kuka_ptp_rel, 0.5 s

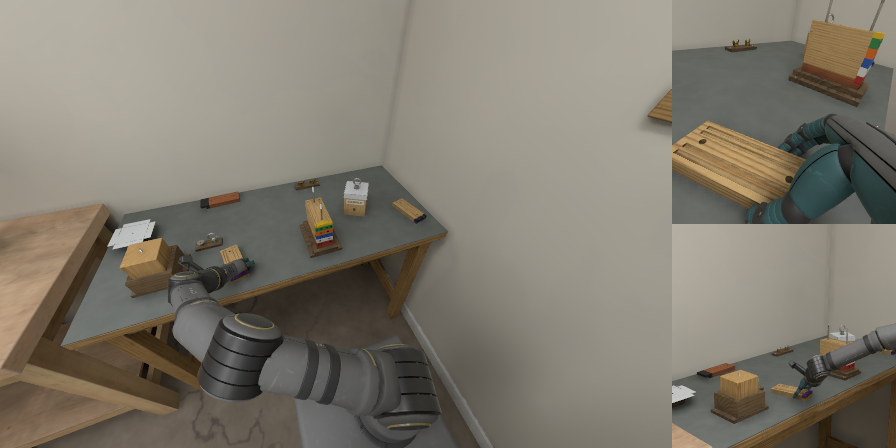R joints -72 58 -39 74 -22 55 151, 531 294 16, 56 13 -82, 23 -97 1, 58, tips 13 4 104, 18 74 105, 4 76 105. Torso joints 475. Base. Camera 17 132 631, 68 -24 -69, -34 -94 0

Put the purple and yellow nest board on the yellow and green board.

GRIP(37.1)
SET_thumb({thumb_x 2.9, thumb_y 34.3, thumb_z -9.9})
SET_index({index_x -0.2, index_y -22.8, index_z -5.0})
SET_middle({middle_x 0.3, middle_y -10.7, middle_z -2.2})
